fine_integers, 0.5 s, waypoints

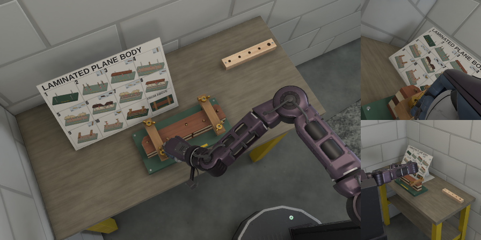R 504 -450 129, 26 -16 -95, 65 -70 29, 0, tips 18 36 68, 16 33 102, 5 36 63, -9 34 55, -19 33 51. Base. Camera 530 -174 1177, -8 -34 -94, -98 19 1
50380,-45047,12873,26734,10727,2634,0,1778,3634,6772,1568,3321,10183,497,3644,6255,-853,3378,5528,-1874,3283,5058,0,0,0

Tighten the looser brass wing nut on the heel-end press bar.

51422,-44182,12708,26720,10887,2779,0,1781,3713,6781,1481,3486,10229,495,3645,6248,-851,3379,5518,-1871,3283,5051,-9,-15,-9
